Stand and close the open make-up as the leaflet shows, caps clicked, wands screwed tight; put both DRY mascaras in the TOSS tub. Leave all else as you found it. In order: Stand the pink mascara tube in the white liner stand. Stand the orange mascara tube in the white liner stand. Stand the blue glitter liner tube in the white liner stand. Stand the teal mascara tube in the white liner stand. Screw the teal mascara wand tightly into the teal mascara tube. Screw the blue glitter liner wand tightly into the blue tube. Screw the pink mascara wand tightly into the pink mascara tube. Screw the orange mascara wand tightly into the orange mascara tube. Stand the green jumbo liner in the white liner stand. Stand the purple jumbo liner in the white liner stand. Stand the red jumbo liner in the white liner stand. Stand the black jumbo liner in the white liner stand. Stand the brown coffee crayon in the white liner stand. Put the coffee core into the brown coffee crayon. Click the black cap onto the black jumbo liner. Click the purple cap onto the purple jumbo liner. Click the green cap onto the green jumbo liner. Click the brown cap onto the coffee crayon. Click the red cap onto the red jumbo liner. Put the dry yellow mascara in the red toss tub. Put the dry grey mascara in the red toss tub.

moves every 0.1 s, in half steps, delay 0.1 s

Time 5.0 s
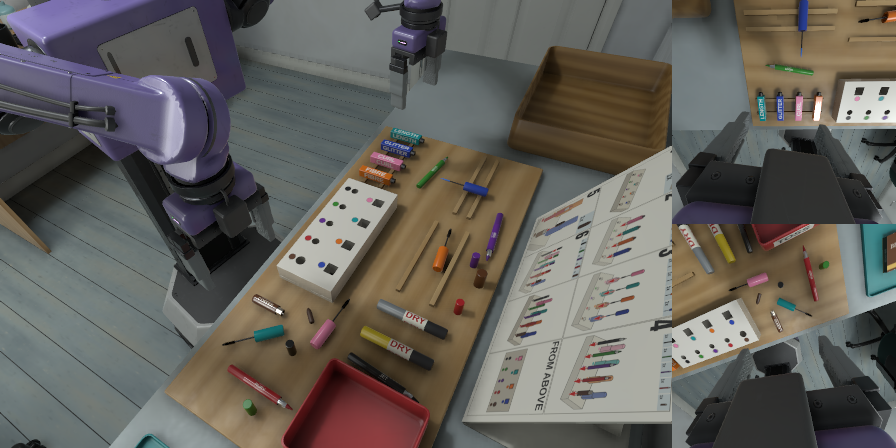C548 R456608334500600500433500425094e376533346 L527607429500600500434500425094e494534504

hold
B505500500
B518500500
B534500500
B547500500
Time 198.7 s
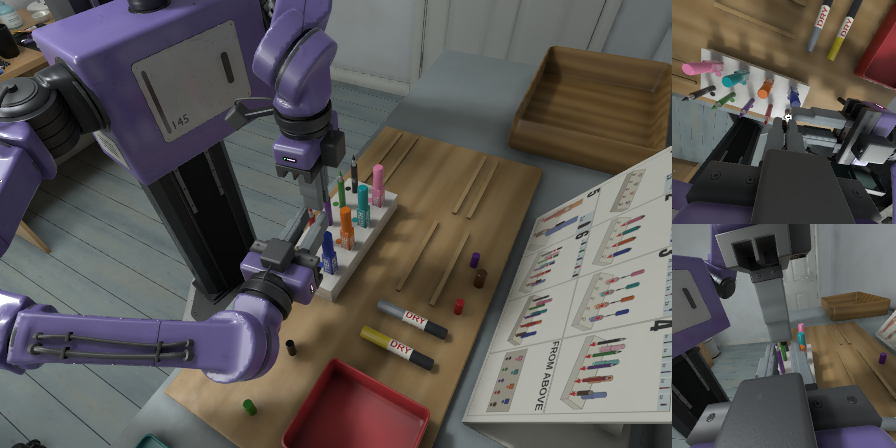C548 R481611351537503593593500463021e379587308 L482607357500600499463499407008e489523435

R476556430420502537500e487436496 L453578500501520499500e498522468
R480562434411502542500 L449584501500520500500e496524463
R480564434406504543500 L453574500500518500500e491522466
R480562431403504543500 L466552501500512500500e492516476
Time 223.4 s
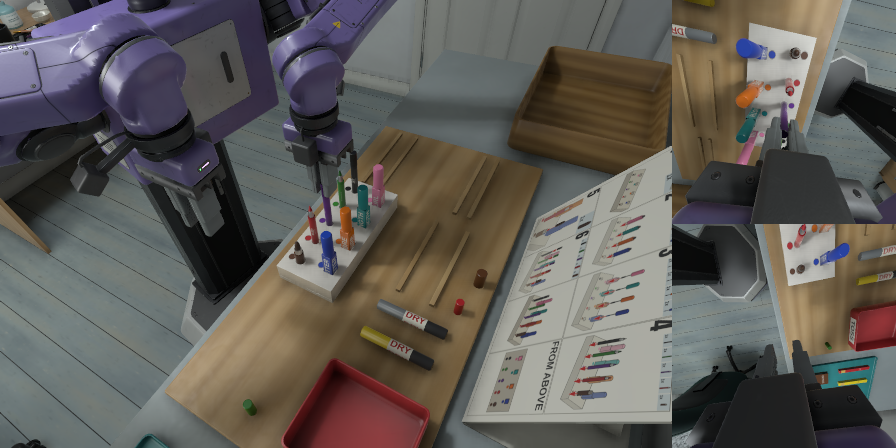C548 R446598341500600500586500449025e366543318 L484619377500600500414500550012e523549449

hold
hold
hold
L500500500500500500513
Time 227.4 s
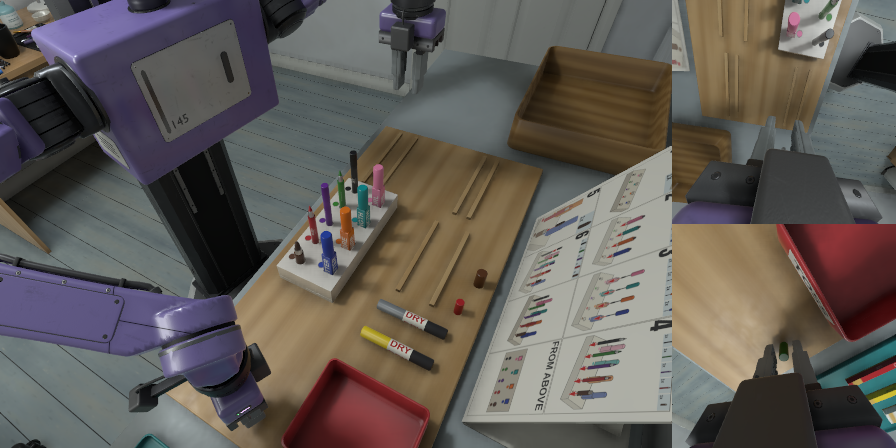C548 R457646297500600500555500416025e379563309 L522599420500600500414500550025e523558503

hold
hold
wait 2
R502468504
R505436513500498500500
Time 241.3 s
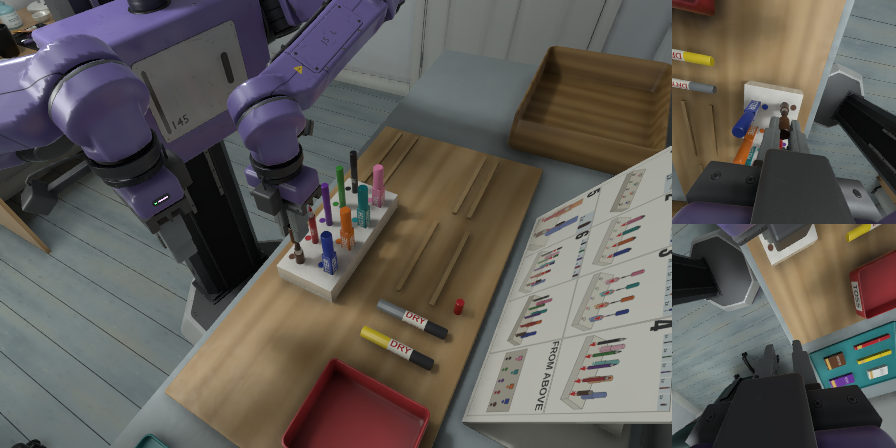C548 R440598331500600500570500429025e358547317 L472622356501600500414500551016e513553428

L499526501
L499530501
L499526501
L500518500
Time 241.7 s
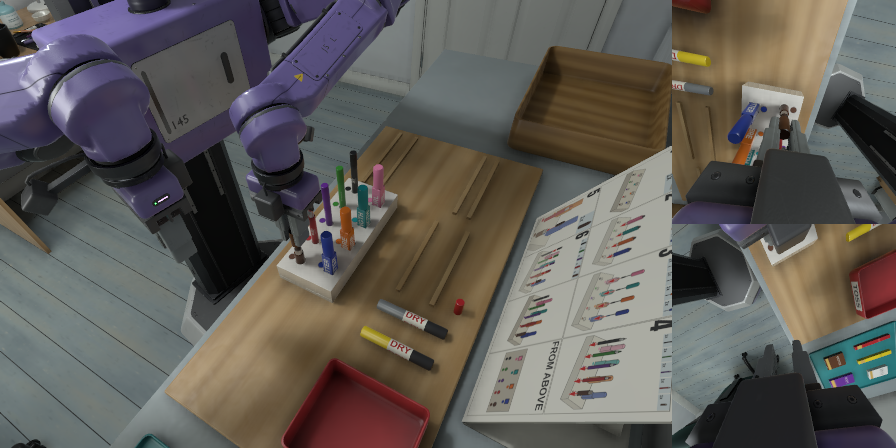C548 R440598331500600500570500429025e358547317 L472626357501600500414500551016e513554428

L500514500
L501514501
hold
hold
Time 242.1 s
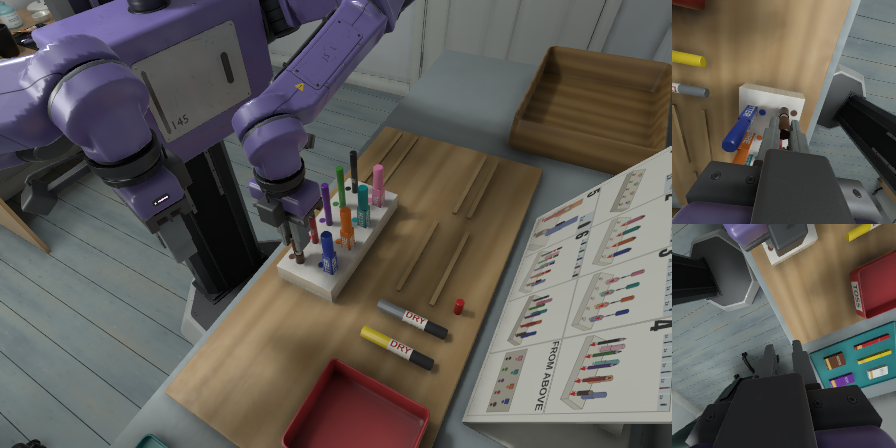C548 R440598331500600500570500429025e358547317 L472629356501600500414500551016e513555427

L500502500
hold
hold
L500512500
L500524500
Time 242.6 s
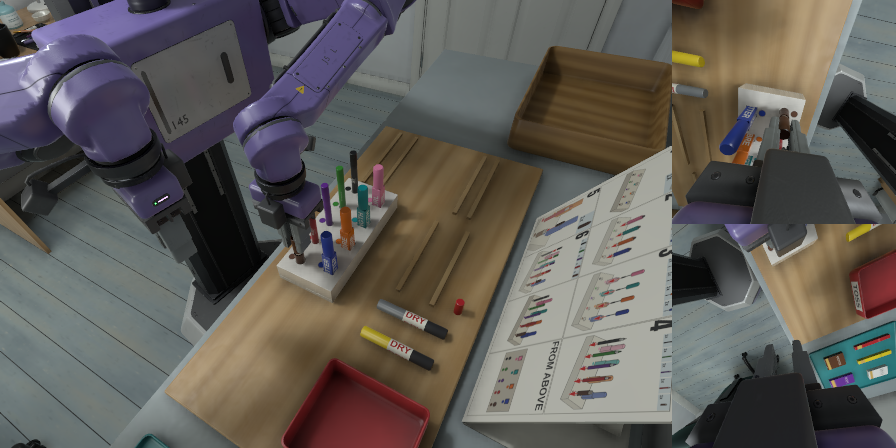C548 R440598331500600500570500429025e358547317 L472630356501600500414500551016e513556427

L500524500
hold
L501506501
L501498501e506508503
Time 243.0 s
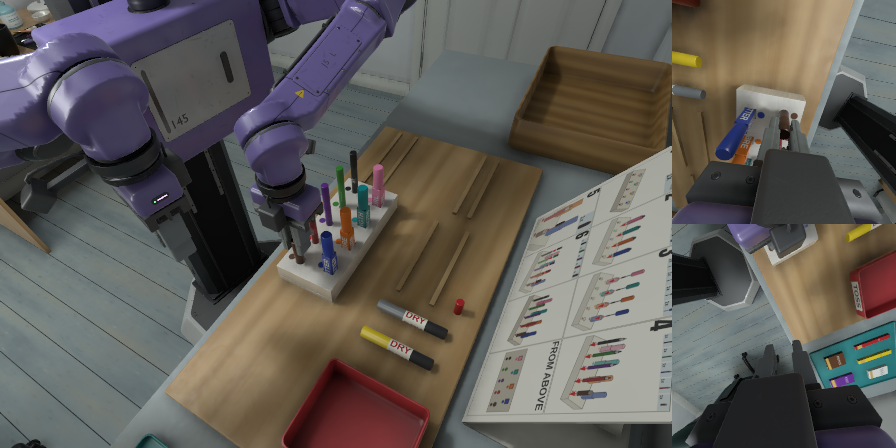C548 R440598332500600500570500429025e358547317 L472631357501600500414501551016e513556427

L500490500e504502504
L500482500
L500482500
hold
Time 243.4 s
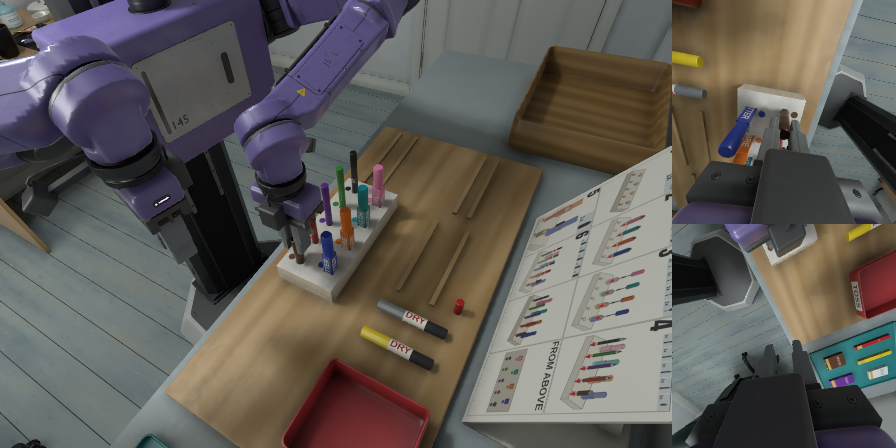C548 R440598331500600500570500429025e358547317 L472630356501600500414500551016e513557427

L500494500
hold
hold
hold
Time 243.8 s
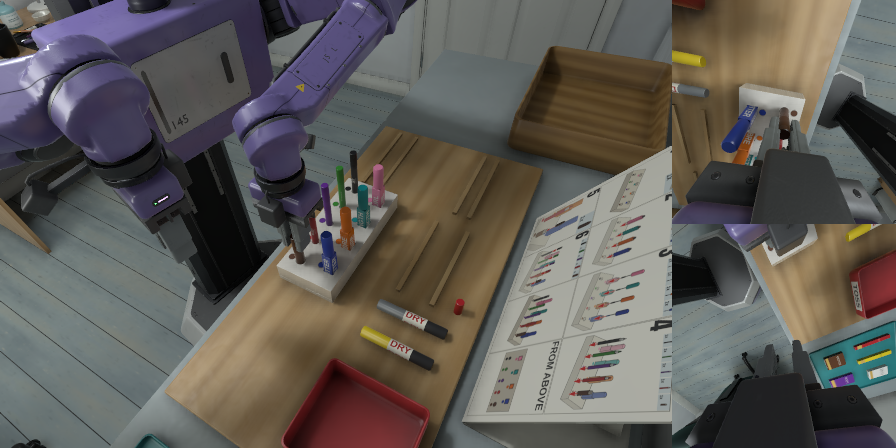C548 R440598331500600500570500429025e358547317 L472629356501600500414500551016e513556427

L500506500
L500512500
L500514500
L500512500
hold
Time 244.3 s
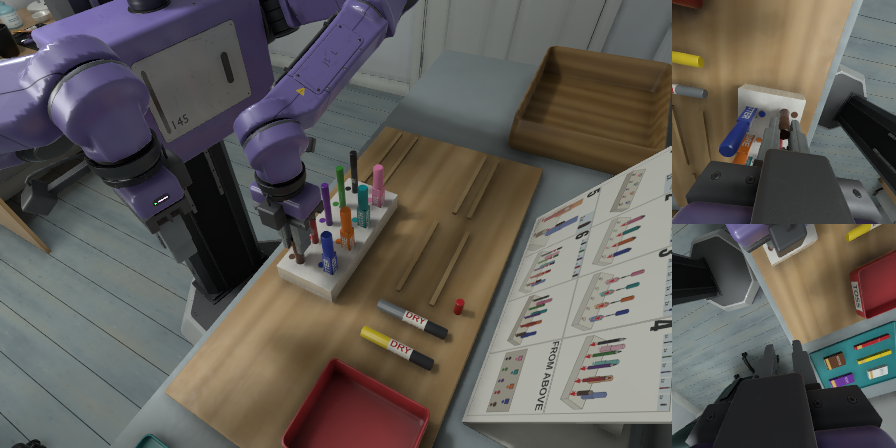C548 R440598331500600500570500429025e358547317 L472630356501600500414500551016e513556427

hold
hold
hold
L500500500500500500513
hold
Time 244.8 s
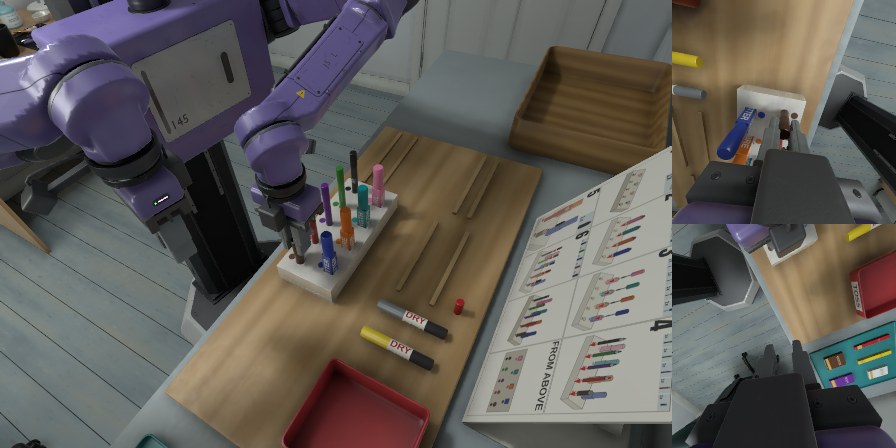C548 R440598331500600500570500429025e358547317 L472631356501600500414500551016e513557427

hold
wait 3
L501470501
L504436501
L521398492497494500500e499456524
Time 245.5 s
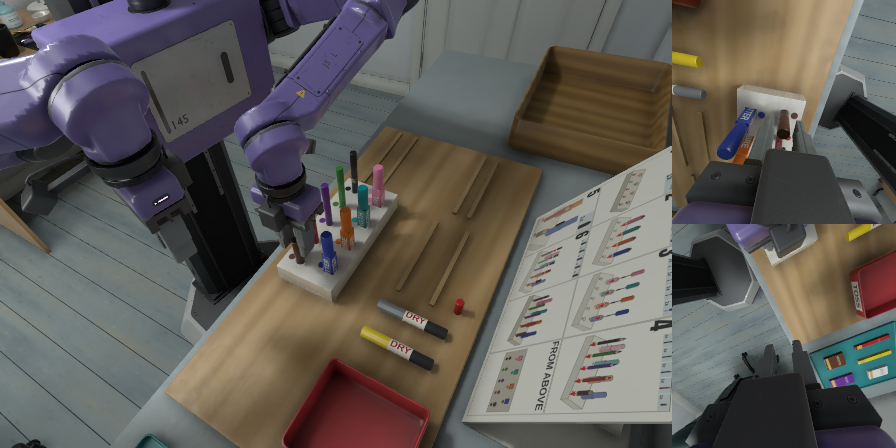C548 R440598331500600500570500429025e358547317 L472630356501600500414500551029e513556427

L542378485494488500500e501454531
L569372474493482502500e502456535
L591378468490476502500e504462534
L615404460487470502500e509480528
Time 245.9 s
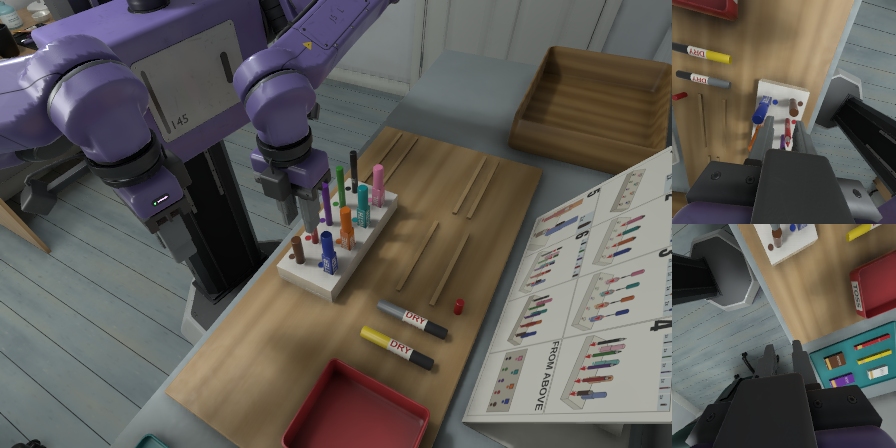C548 R440598331500600500570500429025e358547317 L479610354500600497411502545029e513547433

L633434453483464503500e515498522
L647468447483462503500e517518511
L654494445482460505500
L653524447482460505500
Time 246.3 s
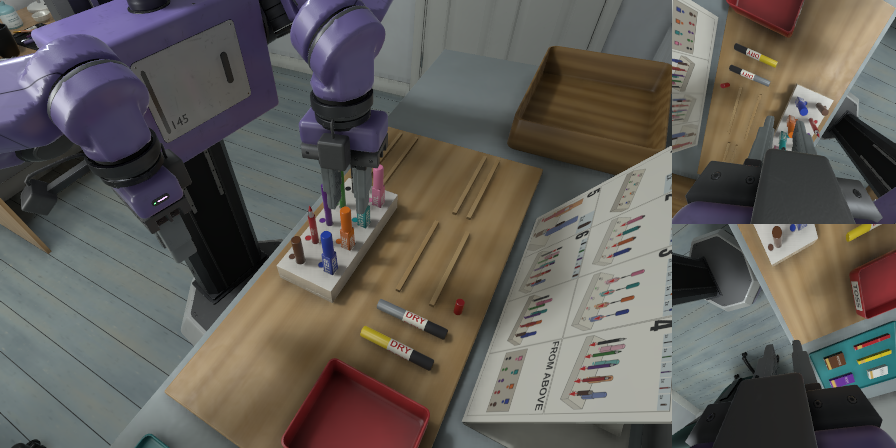C548 R440598332500600500570500429025e358547317 L501599346500599488404503526029e515548435

L644552450483462503500
L623588457484468502500e520564488
L602618465487474502500e519574485
L580640471490480502500e517582485
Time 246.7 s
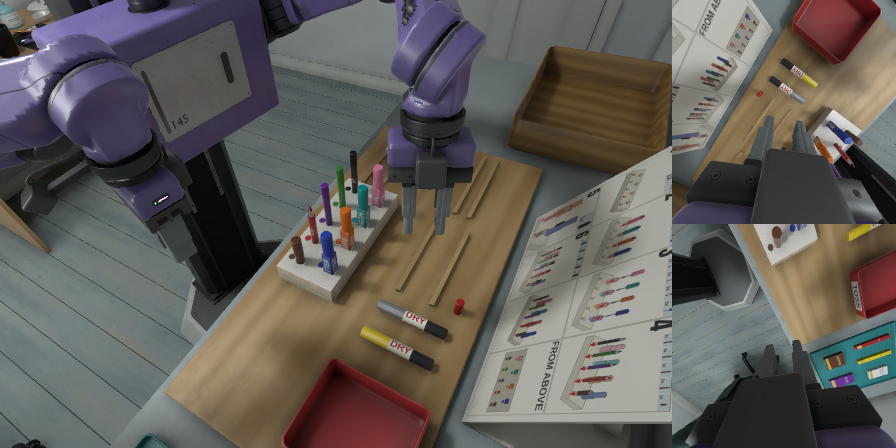C548 R440598331500600500570500429025e358547317 L521605339500598481400501508029e517554434

L564646476490482502500e512580484
L548630482492486500500
L534604488494490500500
L518566492
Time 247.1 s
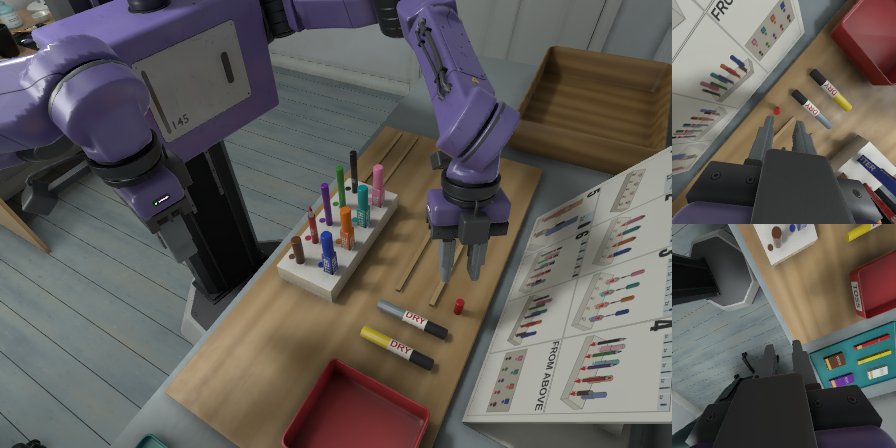C548 R440598331500600500570500429025e358547317 L534627335501597476400500497029e519567431

L507534496497498500500
hold
hold
hold
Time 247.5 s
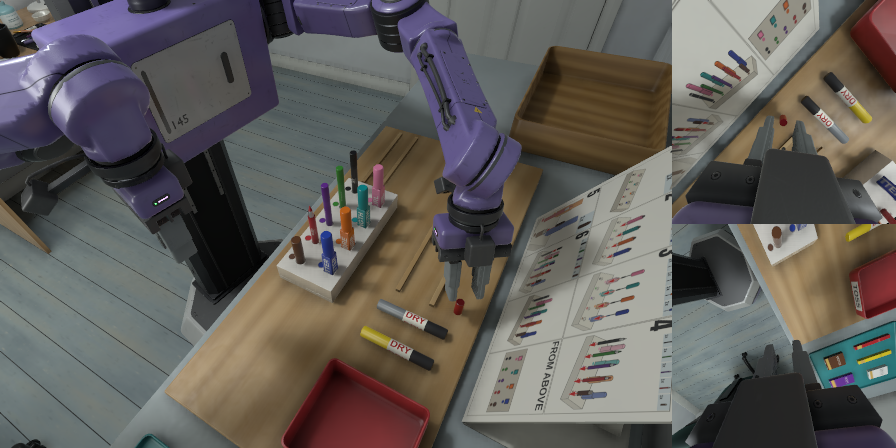C548 R440598331500600500570500429025e358547317 L536635334501597474400500494029e519571430

hold
L499522499500500500496
L499542499
L499558499
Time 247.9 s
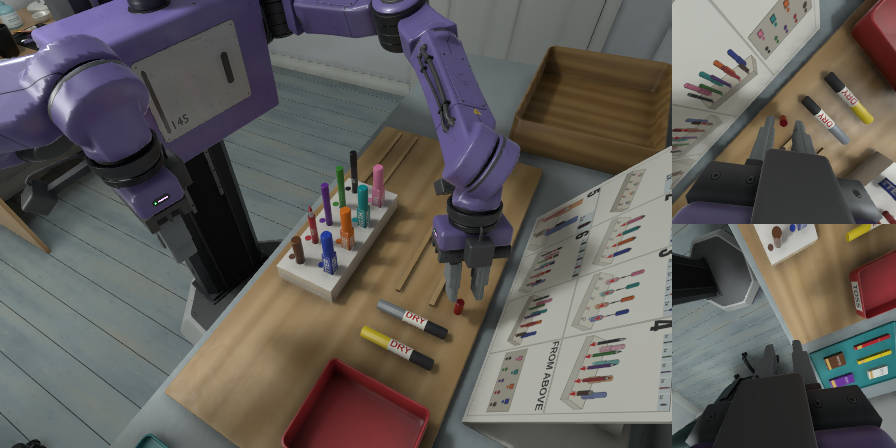C548 R440598331500600500570500429025e358547317 L536638334501597474400500494025e519572429

L499556499
L499538499
hold
hold
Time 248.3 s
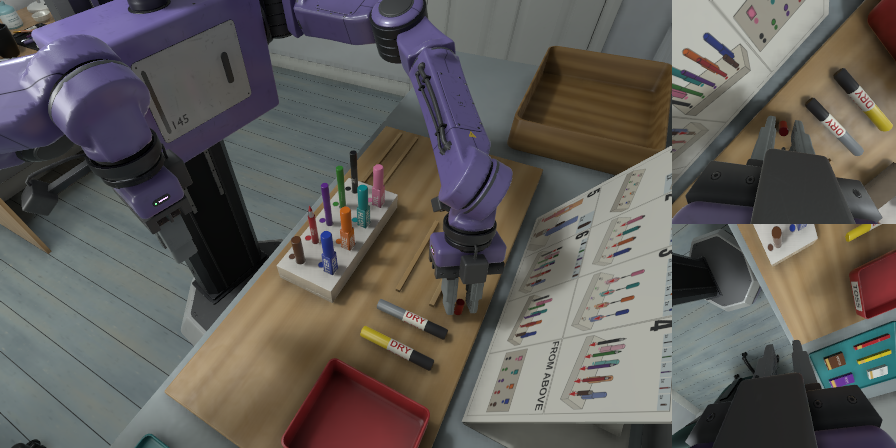C548 R440598331500600500570500429025e358547317 L536645334501597474400500494025e519575429

hold
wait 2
L500500500500500500475
hold
hold
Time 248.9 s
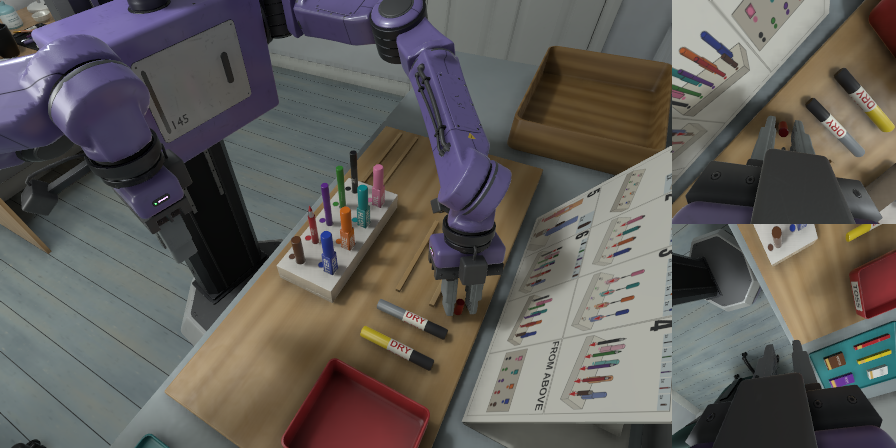C548 R440598331500600500570500429025e358547317 L536646334501597474400500494013e519575428

hold
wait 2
L496468504500502500500e506488508
L486436509500506500500e512474520
L462406522501516499500
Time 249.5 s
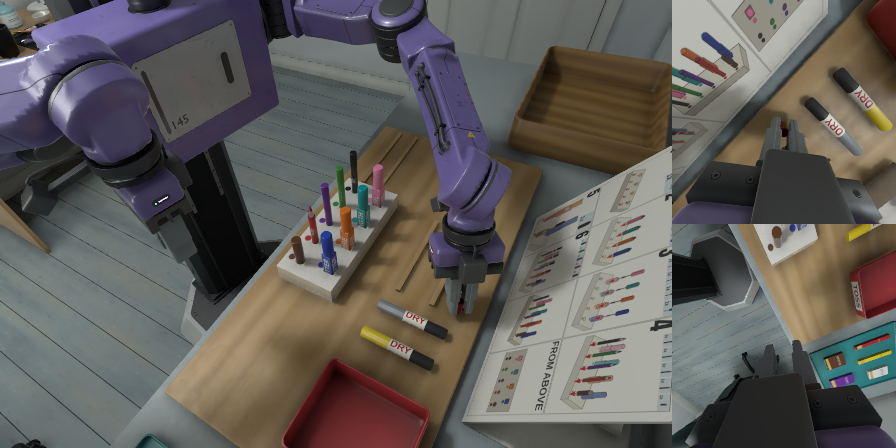C548 R440598331500600500570500429025e358547317 L535644334501597474400500495012e519575429

L433394538503528500500
L408392553503538500500
L394394562503544500500e520434560
L383406568504550501500e516444559
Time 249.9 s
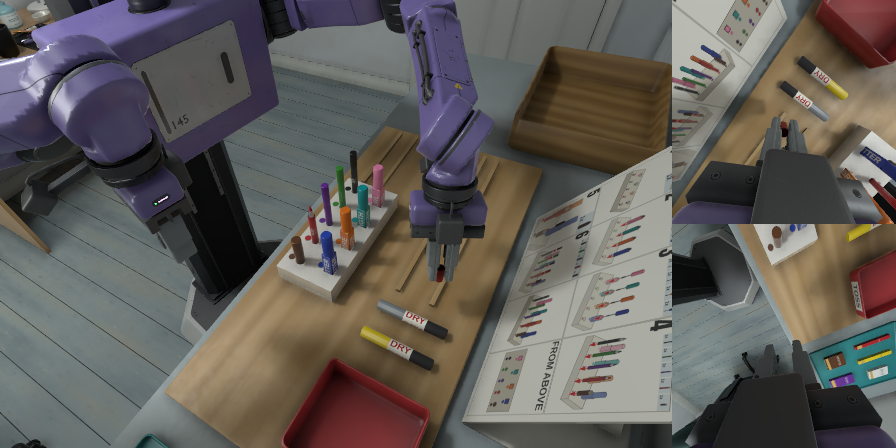C548 R440598331500600500570500429025e358547317 L525627340498597474400501510012e522566436

L376418572504554501500e513456553
L369434574503556503500e510464548
L363450577501558501500e510476542
L361470580500560503500e508484535
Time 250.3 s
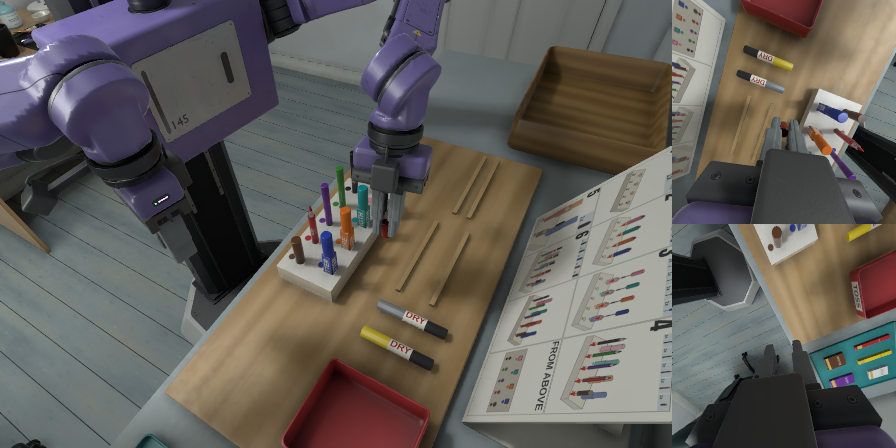C548 R440598331500600500570500429025e358547317 L502613352490597477409501542012e525556447

L362488581500560503500e508496527
L380502571500552503500e506502517
L402508556500540503500e504506507
L439508536500526503500
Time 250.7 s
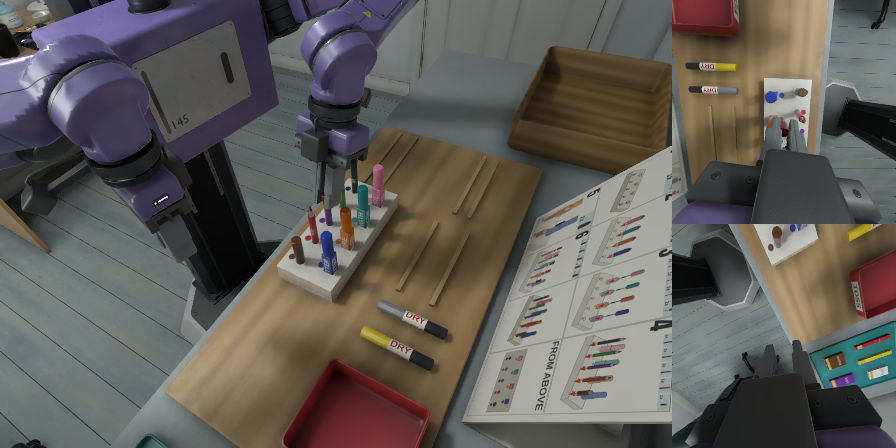C548 R440598332500600500570500429025e358547317 L481612364483597481426501567012e526556451

hold
hold
L497502503500502500500
hold
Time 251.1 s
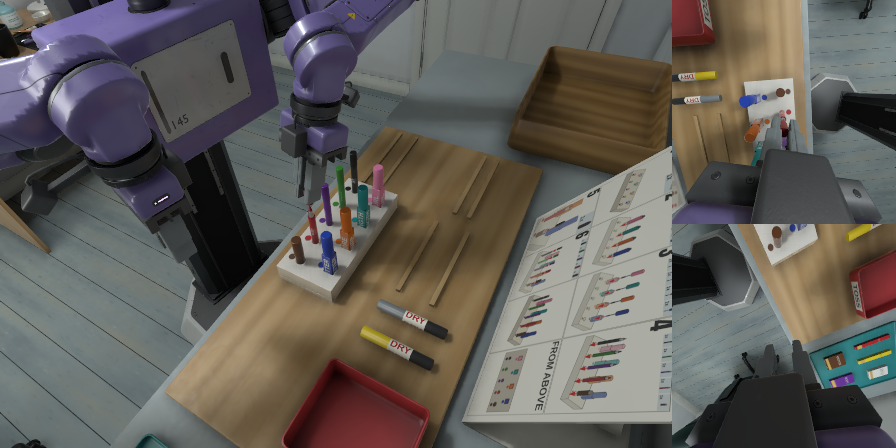C548 R440598331500600500570500429025e358547317 L478612366481597482430500571012e526556451

L500500500
L500504500
L500512500
L500518500
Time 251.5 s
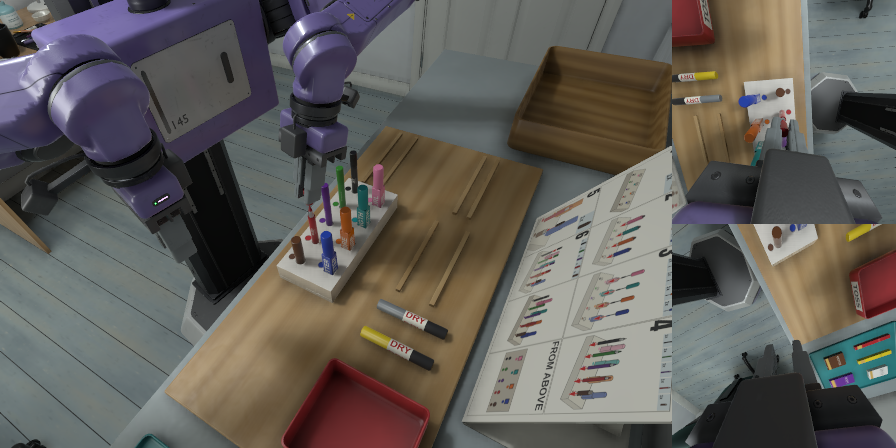C548 R440598331500600500570500429025e358547317 L478613366482597482430500571012e526556451

L500518500
L500516500
L500512500
L500512500
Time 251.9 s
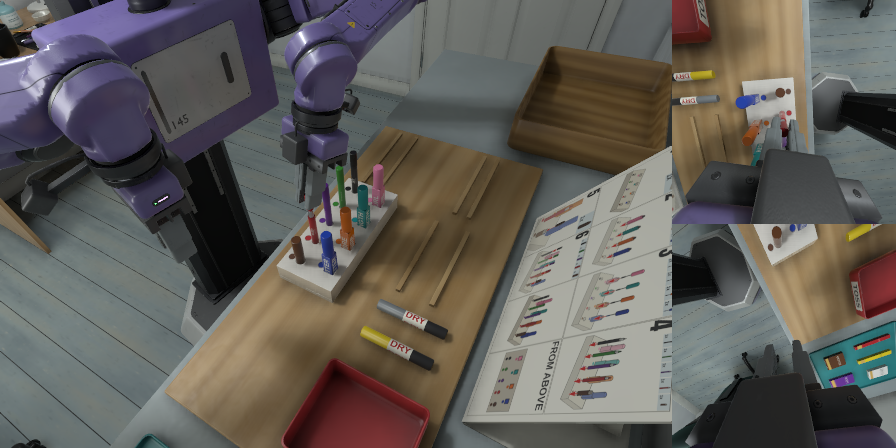C548 R440598331500600500570500429025e358547317 L478616366481597482430500571012e527558451

L500514500
L500514500
hold
hold
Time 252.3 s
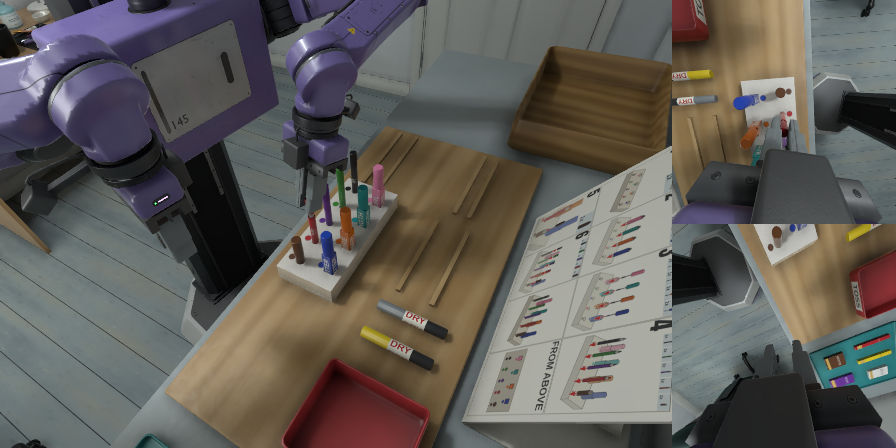C548 R440598331500600500570500429025e358547317 L478618366481597482430500571012e527558450

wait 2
L500508500
L500514500
L499522501
L499522501
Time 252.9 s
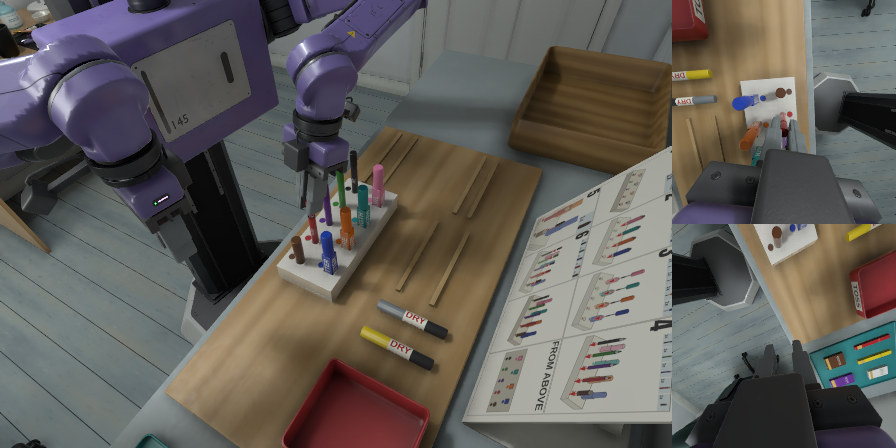C548 R440598331500600500570500429025e358547317 L478619366481597482430500571012e527559450

hold
L501514501
L503506500
L501498499e500504497
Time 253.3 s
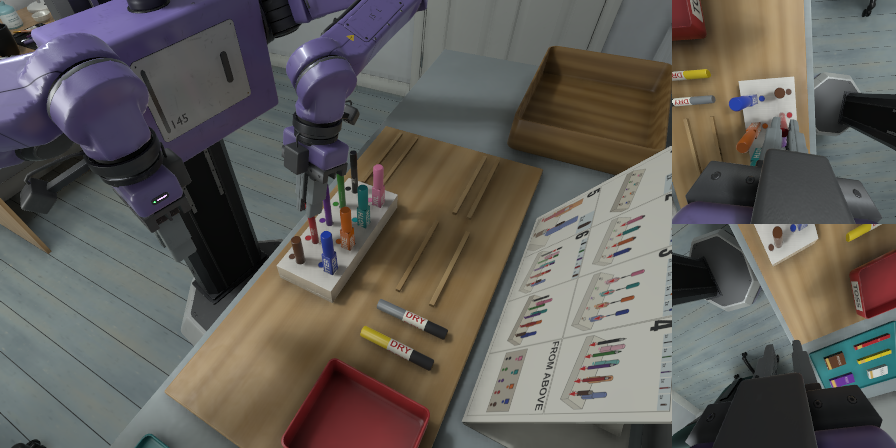C548 R440598332500600500570500429025e358547317 L477620366482596481430501571012e527559450

L501490499
L500482500
hold
L499488501
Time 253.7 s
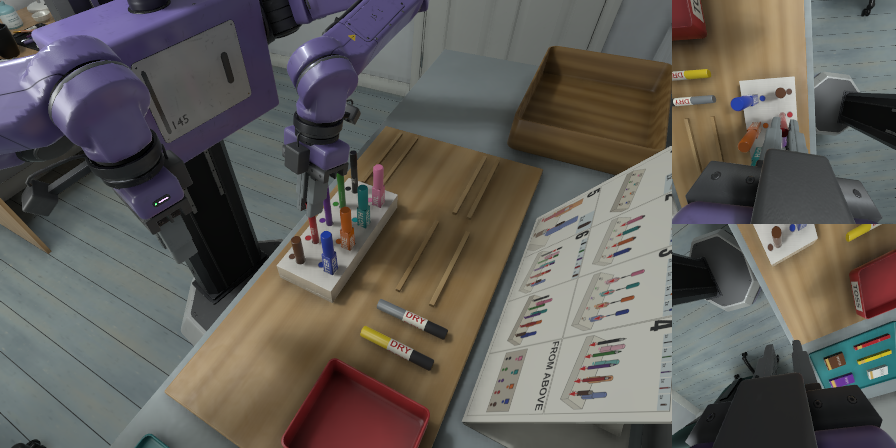C548 R440598331500600500570500429025e358547317 L478619366481597482430500571012e527559450

hold
hold
hold
L500506500
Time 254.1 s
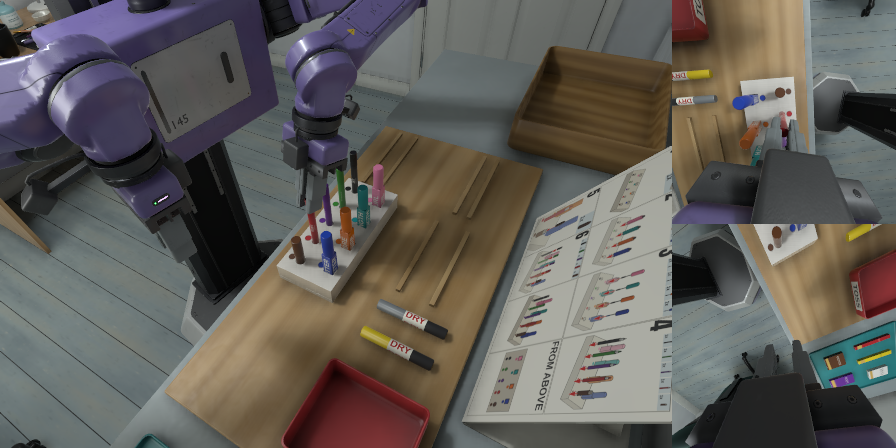C548 R440598331500600500570500429025e358547317 L478618366481597482430500571012e527559450

L500510500
L500514500
L500512500
hold
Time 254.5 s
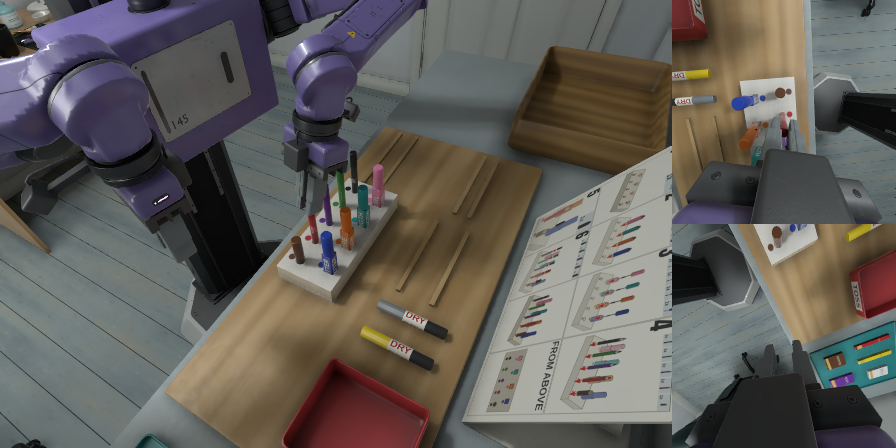C548 R440598331500600500570500429025e358547317 L478619366481597482430500571012e527559450

hold
hold
hold
L500500500500500500513
hold
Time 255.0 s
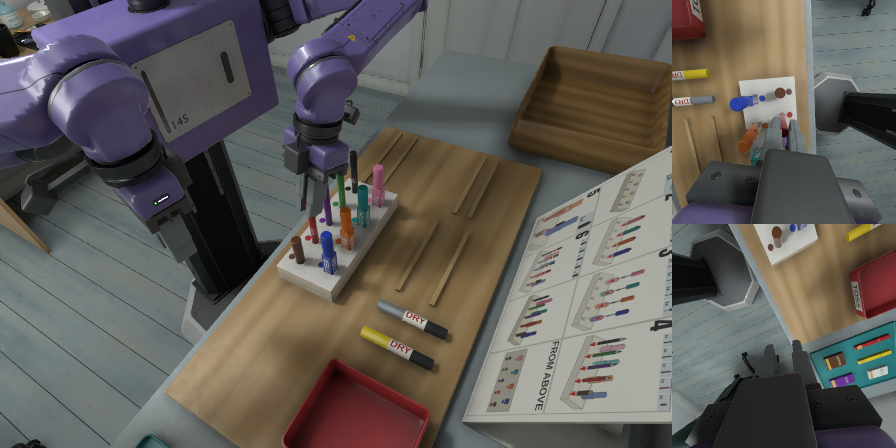C548 R440598331500600500570500429025e358547317 L477620366481597482430500571012e527560450

hold
hold
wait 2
R527516495500514500505 L504482504
R555532489500530500500 L507464507
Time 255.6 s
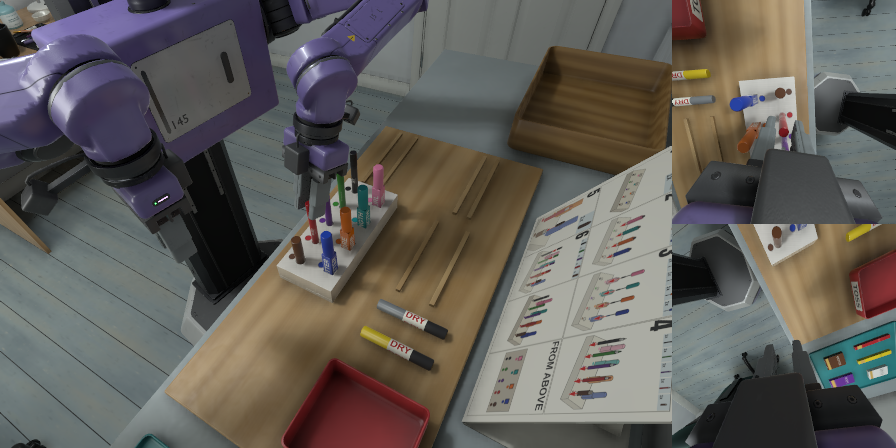C548 R440598331500600500570500429025e358547317 L477620366481597482430500571025e527560450

R592552482500550500500 L510452510e499482516
R618566477500562500500 L510454510e499484516
R634576475499572499500 L507466507e500490511
R639580472499574499500
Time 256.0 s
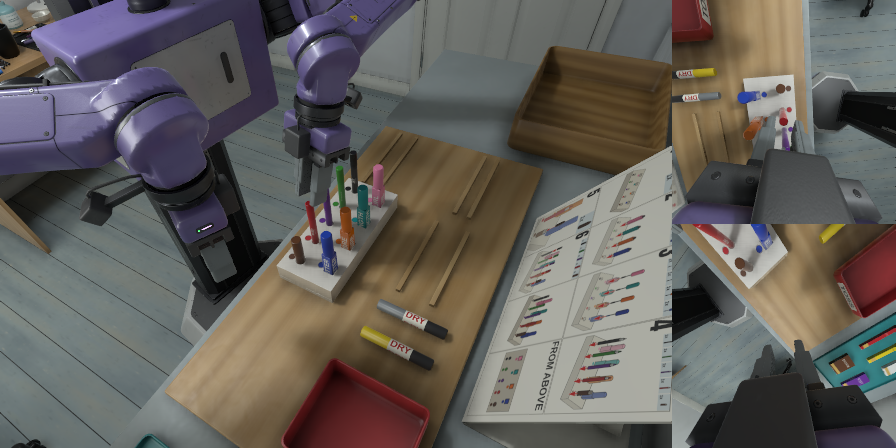C548 R458608328498600500544501410030e376542317 L479612368481597482430500571025e527556453

R639582472497576497500e646504512 L501494501
R641582474498576496500e646520518
R642582472498576496500e646534526
R642582472498576496500e645544536
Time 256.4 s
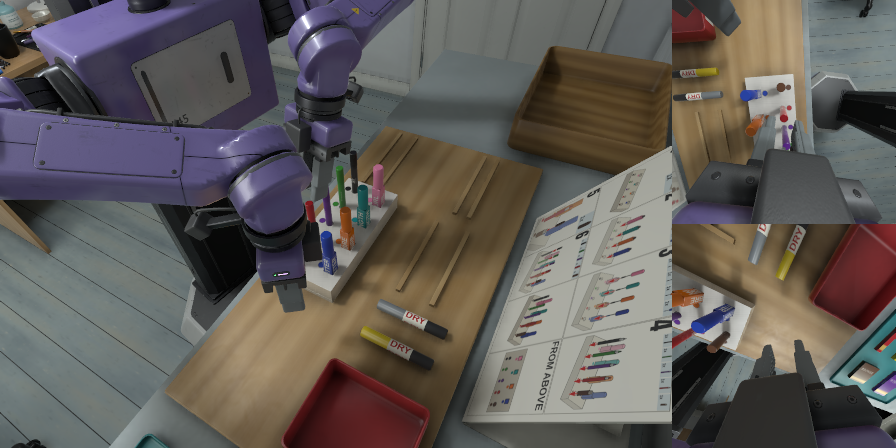C548 R480621324498600500502500400030e400544320 L479611368482597482430500571025e527556453

R641580474498576496500e644560543
R637578475497574497500
R618566480497564497500
R593552484498550496500
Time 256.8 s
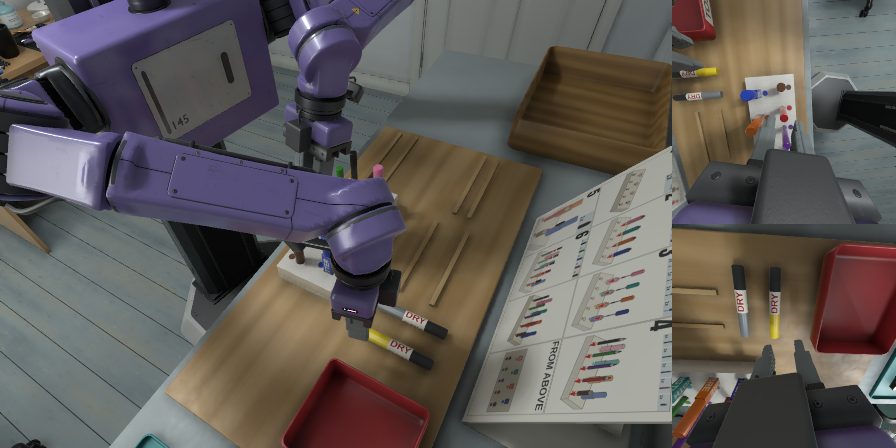C548 R500633320498600500466500406030e418551325 L479611368482597482430500571025e527556453

R559532490498532496500
hold
hold
hold
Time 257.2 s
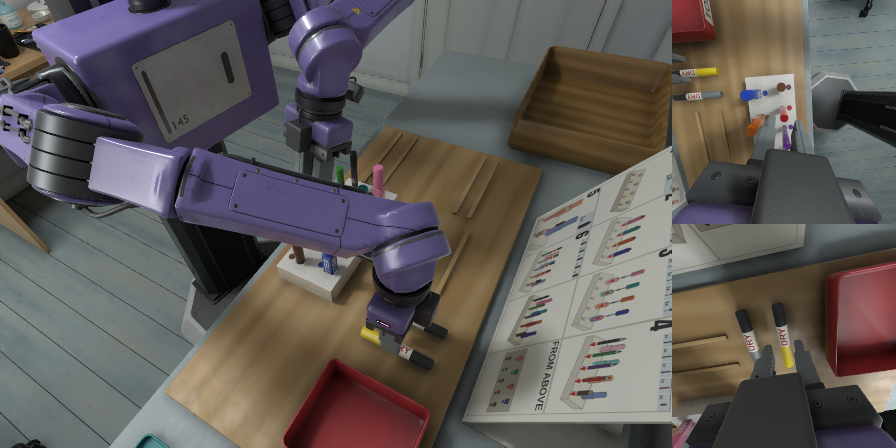C548 R510638319499600500450500414030e430561332 L479611368481597482430500571025e527556453

hold
hold
R500522500
R499542499500502500500
R497556500
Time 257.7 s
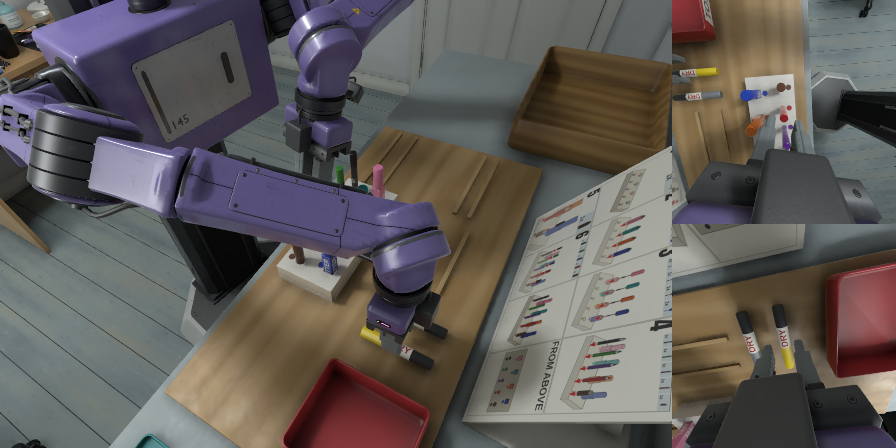C548 R510640319500600500449500414030e431562332 L479611368481597482430500571025e527556453

R500554500
R500538500
hold
hold
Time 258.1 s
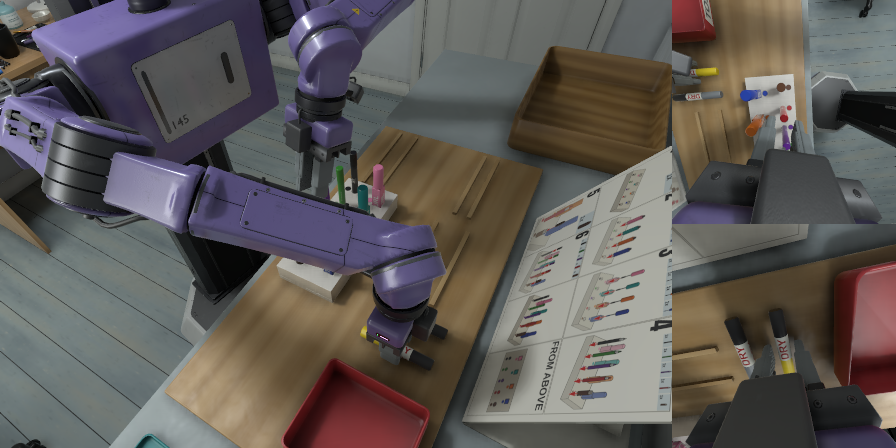C548 R510647319500600500449500414030e432565332 L479612368481597482430500571025e527556453

hold
hold
R500500500500500500470
hold
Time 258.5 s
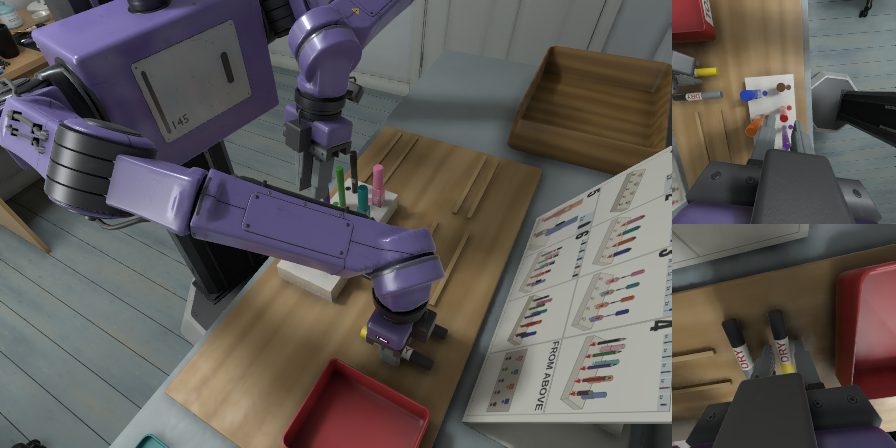C548 R510648319500600500449500414029e432565332 L479611368481597482430500571025e527556453

hold
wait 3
R498466496
R494430489e483468492
R485394466e470454485
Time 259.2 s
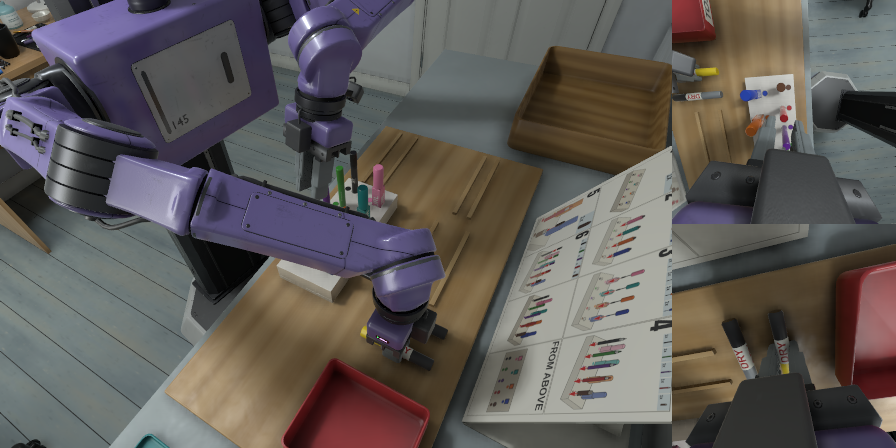C548 R510648319500600500449500414016e432565332 L479612368481597482430500571025e527556453

R472382440e463456478
R457410406
R446454385
R449504391
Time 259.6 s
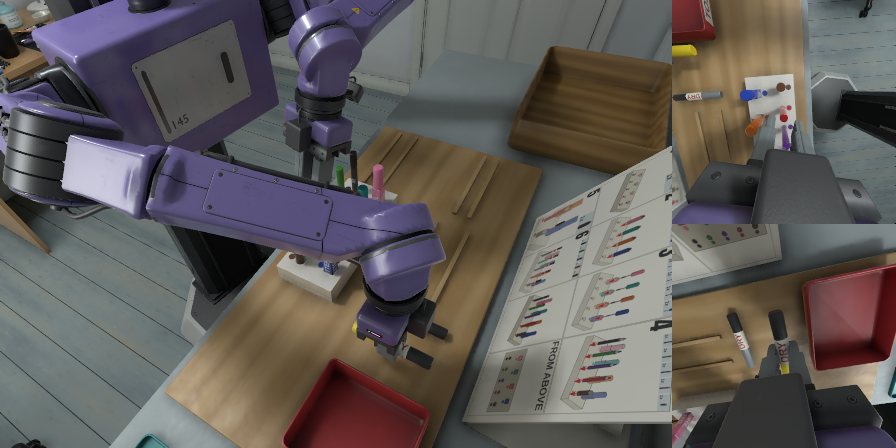C548 R506630310500600500449500414016e426558329 L479611368481597482430500571025e527556453

R460532412
R475534448
R488520475
hold
